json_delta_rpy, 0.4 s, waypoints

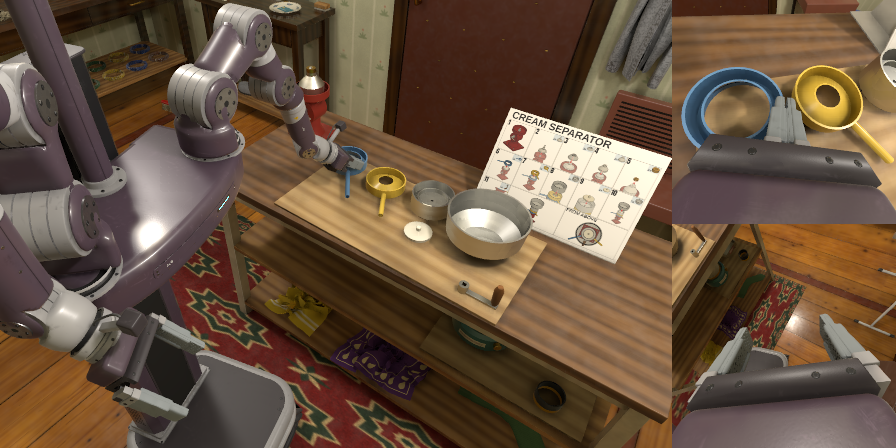R 267 -252 309, 64 24 -73, 35 -94 0, 94. L 222 666 68, 51 63 -58, 78 -63 0, 2. Base. Camera 591 -501 933, -26 69 -68, 93 36 1

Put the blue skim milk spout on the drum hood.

{"right": {"position": {"x": -0.2, "y": -0.7, "z": -0.1}}, "left": {"position": {"x": -57.1, "y": 59.3, "z": 129.2}, "rotation": {"roll": 0.1, "pitch": 0.0, "yaw": 7.8}, "grip": 0.00}, "base": {"forward": 0.0, "left": 0.1, "turn_left": 0.0}}
